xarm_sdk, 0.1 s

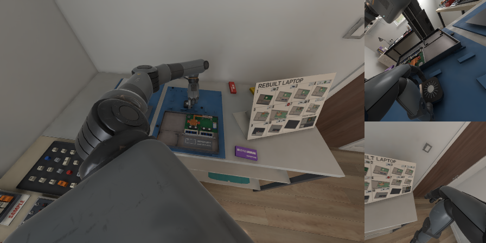R 583 -241 373, 0 0 -100, 100 0 0, 96, tips 17 -13 122, 29 106 123, 6 107 125, -18 107 121. L 516 427 18, 0 0 -100, 63 78 0, 34, tips 16 -13 113, 27 -81 114, 6 -45 63, -14 -42 57. Base. Head 48 55. Camera 100 54 604, 39 43 -82, 74 -68 0
right.set_servo_cartesian([582.5, -241.3, 372.8, -179.9, 0.0, 90.0])
right.set_gripper_position(850)
right.move_thumb(16.8, -12.7, 121.9)
right.move_index(29.1, 106.0, 123.5)
right.move_middle(5.6, 107.0, 124.6)
right.move_ring(-18.0, 106.8, 121.1)
left.set_servo_cartesian([515.6, 427.3, 18.2, 180.0, 0.1, 141.2])
left.set_gripper_position(298)
left.move_thumb(16.1, -12.7, 112.9)
left.move_index(26.9, -80.6, 114.4)
left.move_middle(5.6, -45.2, 63.4)
left.move_ring(-13.5, -42.3, 56.8)
base.move(0.0, 0.0, 0.0)
head.move(47.5, 54.7)

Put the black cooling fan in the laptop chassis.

right.set_servo_cartesian([581.9, -241.5, 373.2, -180.0, 0.0, 90.0])
left.set_servo_cartesian([514.6, 421.6, 44.0, 180.0, 0.1, 143.7])
left.set_gripper_position(167)
left.move_thumb(18.0, -24.9, 111.2)
left.move_index(25.9, -68.1, 111.8)
left.move_middle(5.6, -45.2, 63.2)
left.move_ring(-13.4, -42.4, 56.7)
head.move(47.4, 54.7)
